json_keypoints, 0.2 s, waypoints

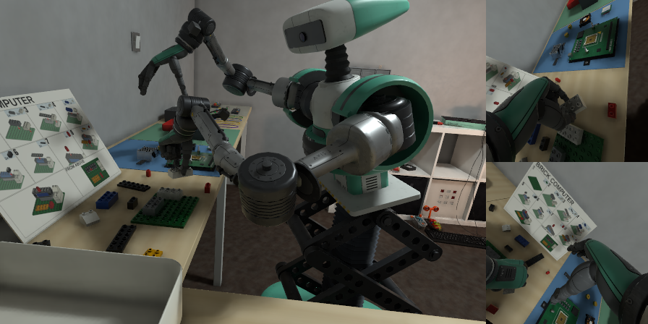R 560 -144 280, 0 0 -100, 100 0 0, 96, tips 15 -12 123, 21 106 124, 4 106 125, -13 107 122, -28 104 102. L 510 -65 73, 0 -1 -100, -47 88 -1, 14, tips 15 -27 124, 15 -67 125, 7 -45 63, -10 -43 56, -22 -42 51. Base. Camera 464 778 379, -15 -94 -31, -99 14 6
{"right": {"points": [560.1, -144.1, 399.8, 502.0, -144.2, 279.8, 618.0, -144.2, 279.7], "thumb": [15.0, -12.0, 123.1], "index": [21.1, 105.6, 124.2], "middle": [4.0, 106.3, 125.3], "ring": [-12.5, 106.7, 121.6], "little": [-28.1, 104.4, 102.2]}, "left": {"points": [509.9, -64.5, 193.3, 502.3, -50.3, 73.2, 518.2, -80.0, 73.4], "thumb": [15.3, -27.0, 124.0], "index": [15.0, -66.7, 124.9], "middle": [6.9, -44.7, 62.9], "ring": [-10.1, -43.3, 55.8], "little": [-21.8, -41.7, 50.6]}, "base": [0.0, 0.0, 0.000]}

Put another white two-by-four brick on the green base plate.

{"right": {"points": [560.2, -144.0, 399.6, 502.2, -144.1, 279.6, 618.2, -144.1, 279.6]}, "left": {"points": [520.2, -43.9, 192.4, 518.6, -34.8, 72.3, 522.1, -54.5, 72.5], "thumb": [19.3, -64.2, 108.0], "index": [21.2, -31.1, 108.1], "middle": [6.9, -44.7, 62.8], "ring": [-10.2, -43.6, 55.6], "little": [-21.4, -41.7, 50.6]}, "base": [0.4, 0.4, 0.000]}
